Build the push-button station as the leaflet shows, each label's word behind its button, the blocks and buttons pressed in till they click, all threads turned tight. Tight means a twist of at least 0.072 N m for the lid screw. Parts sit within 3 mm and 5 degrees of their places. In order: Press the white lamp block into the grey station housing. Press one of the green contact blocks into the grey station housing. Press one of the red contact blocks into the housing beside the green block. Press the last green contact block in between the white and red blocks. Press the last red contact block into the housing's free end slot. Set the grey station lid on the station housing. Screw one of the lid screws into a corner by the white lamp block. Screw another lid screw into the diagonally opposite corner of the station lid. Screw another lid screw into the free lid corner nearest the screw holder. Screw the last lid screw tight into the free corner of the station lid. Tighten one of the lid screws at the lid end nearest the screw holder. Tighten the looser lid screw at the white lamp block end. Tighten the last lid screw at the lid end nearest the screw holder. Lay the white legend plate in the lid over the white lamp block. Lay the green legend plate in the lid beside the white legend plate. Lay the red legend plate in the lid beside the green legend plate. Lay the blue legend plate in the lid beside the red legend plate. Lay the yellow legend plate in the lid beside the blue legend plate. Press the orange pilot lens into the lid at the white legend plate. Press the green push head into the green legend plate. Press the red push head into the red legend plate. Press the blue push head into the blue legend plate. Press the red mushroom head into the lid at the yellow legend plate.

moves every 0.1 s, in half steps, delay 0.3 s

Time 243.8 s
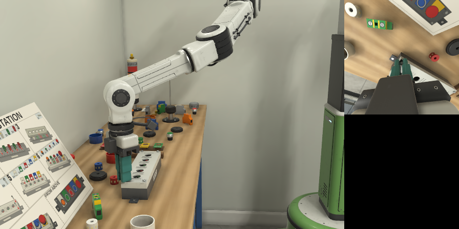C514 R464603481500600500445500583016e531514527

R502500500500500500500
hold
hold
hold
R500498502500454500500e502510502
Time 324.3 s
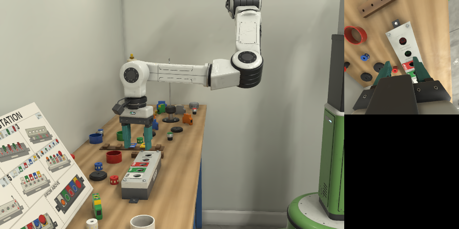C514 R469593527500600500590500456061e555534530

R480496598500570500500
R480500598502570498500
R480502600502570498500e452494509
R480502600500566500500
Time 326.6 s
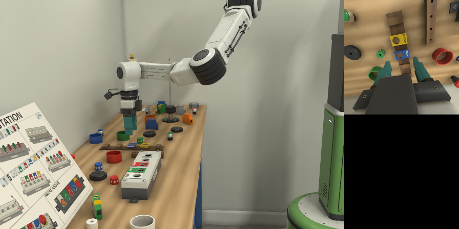C514 R457603588500600500488500401061e528534540

R502526500
R502514500500500500500
R500508500
R500504500
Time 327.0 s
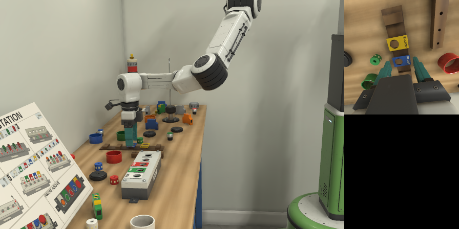C514 R457612588499600500489500401061e529538542

hold
R500500500
R500500500500500500487
hold
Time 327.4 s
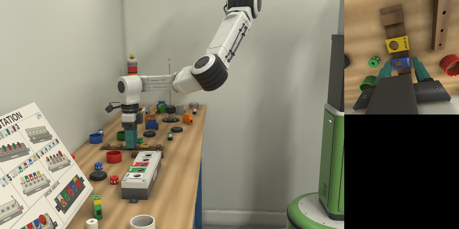C514 R457613588500600500488500401061e529538543

hold
hold
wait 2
R500498500500500500497
hold
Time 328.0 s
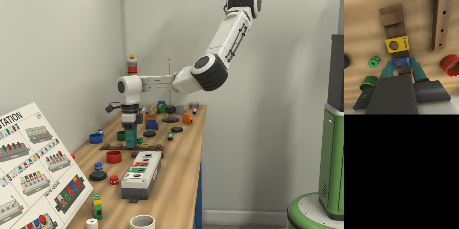C514 R457613588500600500488500401050e529538543

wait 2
R500480500
R500458500
R502438494500508500500
R506430484500518500500
R511432456500534500500
R518444428500552500500
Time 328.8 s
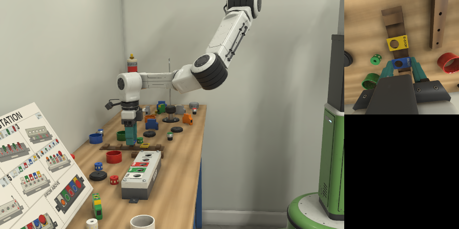C514 R457605587500600500486500401050e528535540

R524462409500564500500e541440445
R526476405500572498500e545442451
R524488403500576498500e543442457
R524492403500576500500e541444463
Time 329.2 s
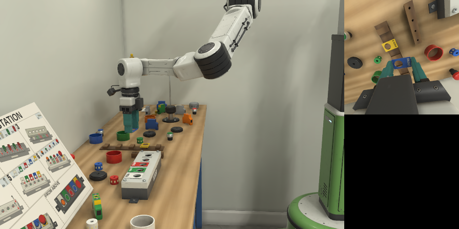C514 R460594576499600500458500409050e534523529

R526496403500576500500e543448467
R526500403500576500500e537452473
R526504403500574500500e534460479
R524508401500568500500
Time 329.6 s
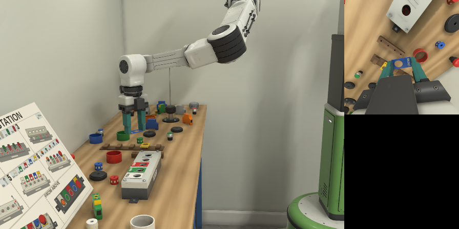C514 R466591552500600500413500452050e543511521

R524514407500558500500
R522520418500544500500
R517530438500526500500
R511536458
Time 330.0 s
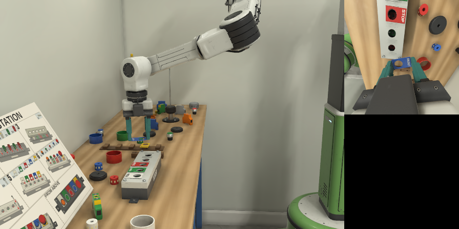C514 R471593531500600501400500500050e550503517

R506534480498502500500
R502526494
R500514500
R500504500500500500500
